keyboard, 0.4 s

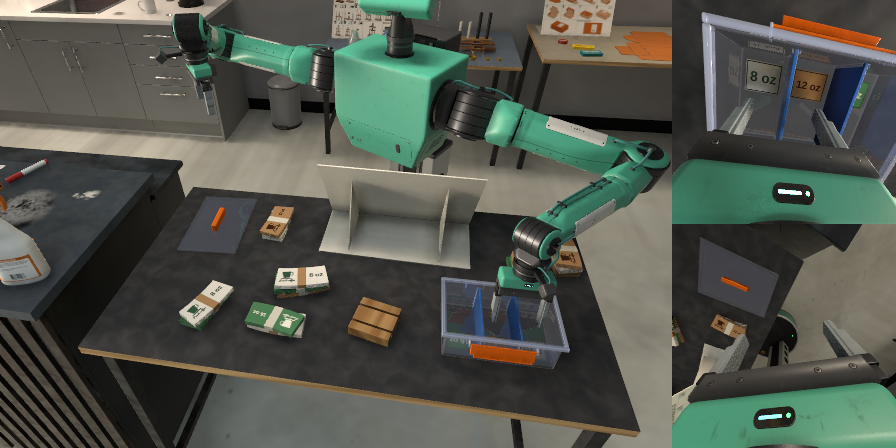R -394 569 1251, -1 100 1, -45 -1 89, 110. L 387 831 656, -3 98 -20, -99 0 17, 87. Base. Camera 893, -2 64 77, 100 2 0

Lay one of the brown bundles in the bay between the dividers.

L> d3 r34 w4 i1
